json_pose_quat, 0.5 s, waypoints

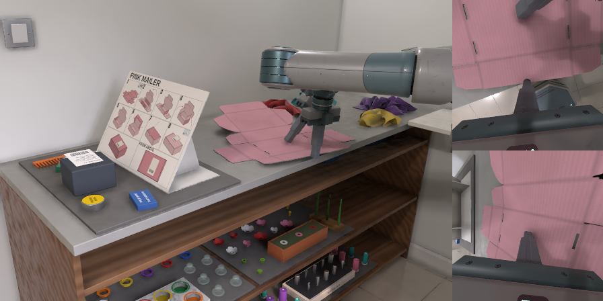R 694 -90 857, 31 53 -79, -25 -75 -61, 0. L 541 -9 858, 5 -2 -100, -39 -92 0, 0. Base. Camera -78 1256 1381, 58 -73 -35, -78 -63 2
{"right": {"position": [0.694, -0.090, 0.857], "rotation": [0.306, -0.930, 0.172, -0.110], "gripper": 0.000}, "left": {"position": [0.541, -0.009, 0.858], "rotation": [0.004, 0.980, -0.198, 0.027], "gripper": 0.000}, "base": [0.000, 0.000, 0.000]}

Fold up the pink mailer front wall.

{"right": {"position": [0.696, -0.091, 0.852], "rotation": [0.301, -0.931, 0.173, -0.112]}, "left": {"position": [0.543, -0.009, 0.866], "rotation": [0.016, 0.977, -0.197, 0.078]}}
